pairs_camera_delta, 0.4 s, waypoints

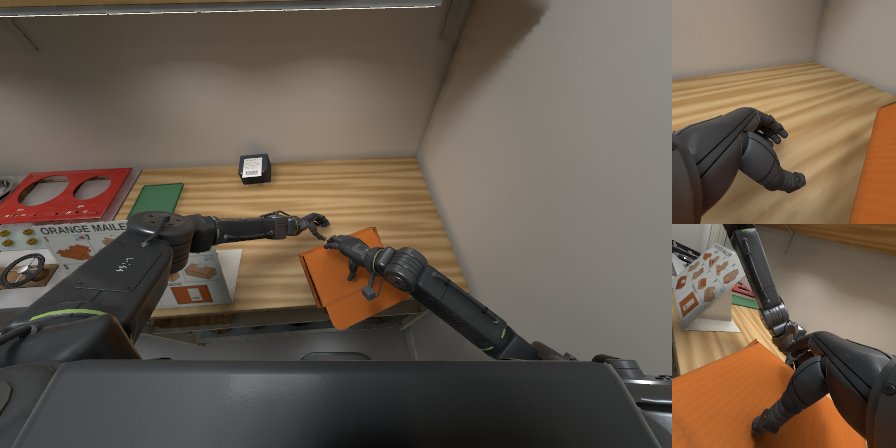R 7 101 603, -39 46 80, -59 -79 16, 81, tips 14 -14 102, 17 92 102, 4 93 103, -11 93 100, -24 91 83. L -40 25 804, 65 54 53, -15 77 -62, 52, tips 12 -7 104, 18 -72 105, 3 -71 105, -10 -73 102, -23 -74 91. Base. Head 0 56. Camera 1590, 0 -56 -83

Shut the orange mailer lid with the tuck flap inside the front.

R: position x=+5 y=+46 z=+39 rotation rx=-1.0 ry=+2.6 rz=-2.3 thumb thumb_x=-2 thumb_y=-2 thumb_z=-1 middle middle_x=+0 middle_y=+0 middle_z=+0 ring ring_x=+0 ring_y=+0 ring_z=+0 little little_x=+0 little_y=+0 little_z=+0 | L: position x=+1 y=+0 z=+1 rotation rx=-0.3 ry=-0.2 rz=+0.2 grip=+1 thumb thumb_x=+0 thumb_y=+0 thumb_z=+0 index index_x=+0 index_y=+0 index_z=+0 middle middle_x=+0 middle_y=+0 middle_z=+0 little little_x=+0 little_y=+0 little_z=+0
